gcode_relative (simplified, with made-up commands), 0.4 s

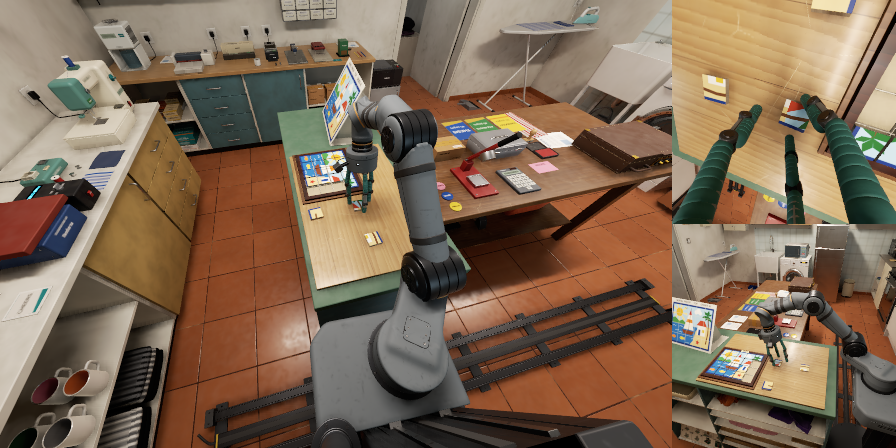R 552 -32 48, -24 -1 -97, 47 87 -12, 70. Base. Head -10 52. Camera 13 156 647, 60 -11 -79, -18 -98 0

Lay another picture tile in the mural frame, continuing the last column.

G91 G1 X-0.6 Y0.4 Z-11.1 A-0.1 B0.1 C-0.4 S50.7
